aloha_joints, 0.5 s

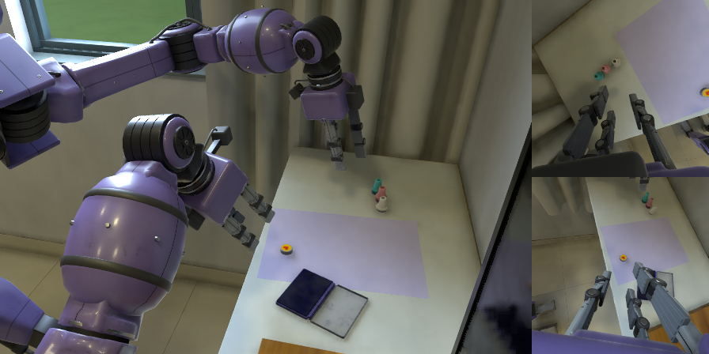R joints 103 42 -37 117 -112 92 18, 587 113 124, 30 49 -82, 90 -43 7, 36. L joints 106 86 -50 87 82 -91 12, 725 378 119, 27 8 -96, -24 -96 -14, 36. Torso joints 209. Camera 751 -469 608, -18 82 -55, 98 22 0
[1.858, 1.498, -0.876, 1.520, 1.430, -1.582, 0.209, 0.28, 1.800, 0.732, -0.647, 2.035, -1.961, 1.607, 0.321, 0.28, 0.209]

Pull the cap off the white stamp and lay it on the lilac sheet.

done
